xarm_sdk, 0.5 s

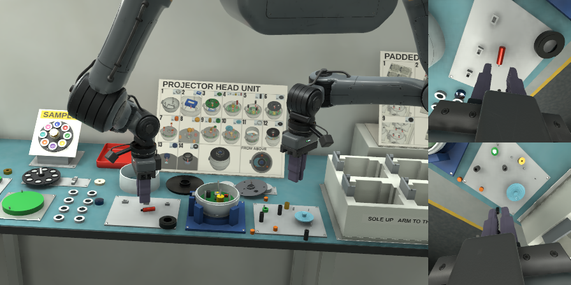R 144 -107 156, 0 0 -100, 48 -88 0, 8. L 300 264 59, 0 0 -100, -100 0 0, 28. Base. Camera -967 487 780, 87 -29 -40, -30 -95 4
right.set_servo_cartesian([144.0, -107.4, 156.4, -179.9, 0.0, 28.4])
right.set_gripper_position(77)
left.set_servo_cartesian([300.5, 263.7, 58.7, -180.0, 0.2, -90.1])
left.set_gripper_position(255)
base.move(0.0, 0.0, 0.0)

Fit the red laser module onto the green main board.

right.set_servo_cartesian([144.2, -107.5, 156.3, -179.9, 0.0, 28.4])
right.set_gripper_position(84)
left.set_servo_cartesian([301.4, 263.5, 18.3, -180.2, -0.3, -90.1])
base.move(0.1, 0.0, 0.0)
